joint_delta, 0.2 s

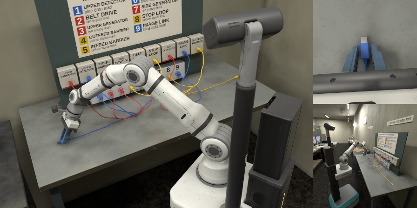R joints -11 47 79 38 41 -79, 738 218 15, 22 45 -86, 90 -45 0, 24. Torso joints 428. Base. Camera -336 871 936, 52 -66 -54, -81 -59 -6

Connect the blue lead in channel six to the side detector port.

R500501499500500500476 B500500500
